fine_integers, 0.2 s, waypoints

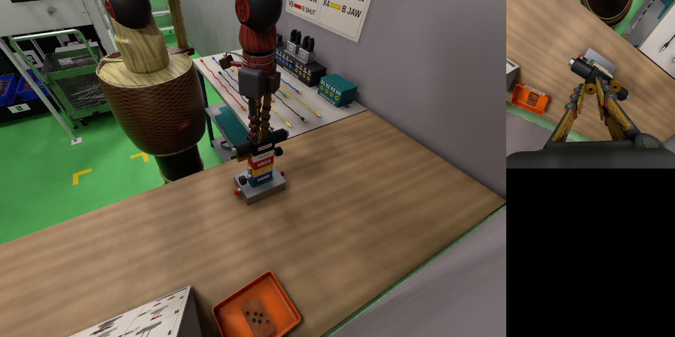R 602 22 269, 1 0 -100, -34 94 -1, 23. Base. Camera 937 -314 650, -48 46 -74, 69 72 0
60151,2215,26918,-5344,30899,-66,2336,0,0,0

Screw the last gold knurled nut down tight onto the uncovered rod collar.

60147,2219,27058,8737,30091,73,1441,62,-27,-1
